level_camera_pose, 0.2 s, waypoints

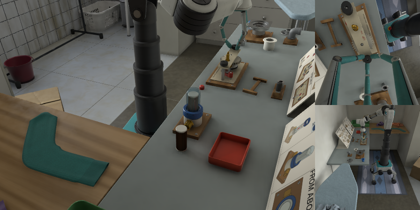R 281 467 1080, 0 100 0, -22 0 98, 21, tips 0 -16 198, 15 8 198, -15 8 199. Base. Camera 1377, -3 56 83, 100 5 0
R570617520500600500478500598021t500500500i500500500m500500500 B500500500

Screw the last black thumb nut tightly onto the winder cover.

R570617520500600500525500597005t500511496i484493494m518490493
